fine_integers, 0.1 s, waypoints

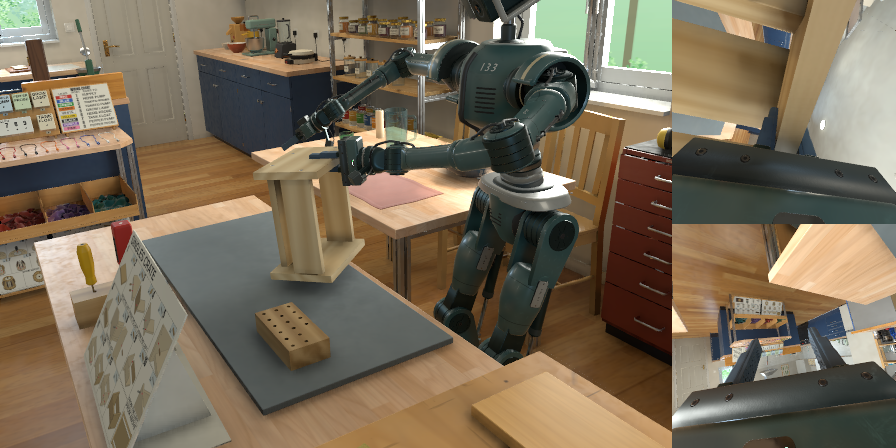R 470 -632 211, 64 -51 -57, 62 78 -1, 66. L 569 11 323, 75 -65 -8, 5 -6 100, 18. Base. Camera 982 1419 737, -29 -88 -37, -94 33 -5
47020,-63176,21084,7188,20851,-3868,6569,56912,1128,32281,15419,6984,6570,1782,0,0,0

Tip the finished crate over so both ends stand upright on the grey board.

46991,-63216,21055,7188,20838,-3857,6569,56412,668,33421,16141,5775,5519,13,-9,12,-2
